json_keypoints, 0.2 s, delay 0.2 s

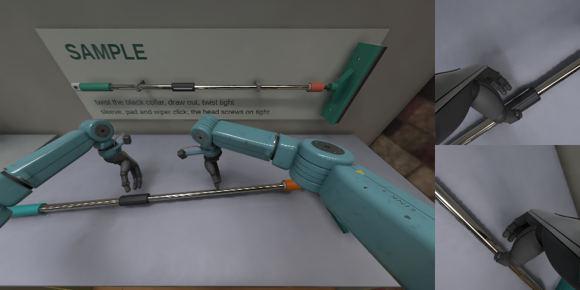R 481 4 74, -55 -25 -80, 81 5 -58, 36, tips 15 21 124, 21 72 125, 4 72 126. L 465 308 70, -71 -26 -65, -67 -3 74, 46, tips 15 -16 125, 21 -77 125, 4 -77 125. Base. Head 0 41. Camera 168 0 532, 75 0 -66, 0 -100 0
{"right": {"points": [546.7, 34.1, 169.8, 457.8, 2.9, 90.3, 503.3, 5.5, 58.1], "thumb": [14.9, 21.2, 124.2], "index": [20.8, 71.7, 125.4], "middle": [3.8, 72.3, 125.6]}, "left": {"points": [550.4, 339.3, 147.7, 442.5, 307.5, 94.2, 486.8, 309.5, 44.9], "thumb": [14.8, -16.0, 124.6], "index": [21.1, -77.4, 125.3], "middle": [4.3, -77.3, 125.5]}, "base": [0.0, 0.0, 0.000], "head": [0.001, 0.720]}

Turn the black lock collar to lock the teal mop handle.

{"right": {"points": [543.7, 33.0, 165.7, 460.4, 2.2, 82.3, 494.6, 4.2, 58.0], "thumb": [15.9, 33.2, 122.2], "index": [20.8, 64.7, 124.4], "middle": [3.8, 67.3, 124.6]}, "left": {"points": [549.0, 338.4, 146.0, 441.7, 306.5, 91.7, 485.5, 308.5, 43.3], "thumb": [14.8, -17.0, 124.6], "index": [21.1, -76.4, 125.2]}}
